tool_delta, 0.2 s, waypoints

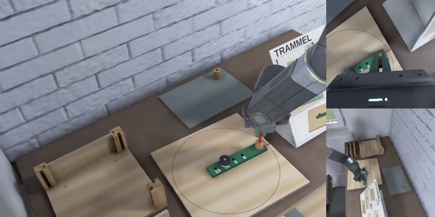R 194 734 669, -1 97 25, 100 0 2, 7. Base. Camera 814, -7 67 73, 99 11 0

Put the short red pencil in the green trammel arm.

R499500503500500500493 B500500500
